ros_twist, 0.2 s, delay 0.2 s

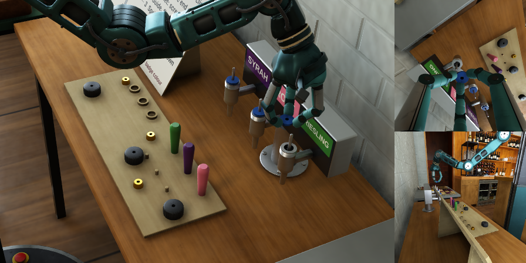R 624 141 245, -1 0 -100, -96 29 1, 20, tips 0 -16 152, 20 11 152, -14 8 151. Base. Camera 709 -799 1010, -20 72 -66, 95 30 4

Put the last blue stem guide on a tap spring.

twist: {linear: {x: 0.001, y: 0.000, z: -0.008}, angular: {x: 0.00, y: 0.00, z: 0.00}}
gripper: {position: 0.006}
thumb: {thumb_x: 0.000, thumb_y: 0.000, thumb_z: 0.000}
index: {index_x: 0.000, index_y: 0.000, index_z: 0.000}
middle: {middle_x: 0.000, middle_y: 0.000, middle_z: 0.000}
cmd_vel: {linear: {x: 0.000, y: 0.000}, angular: {z: 0.00}}
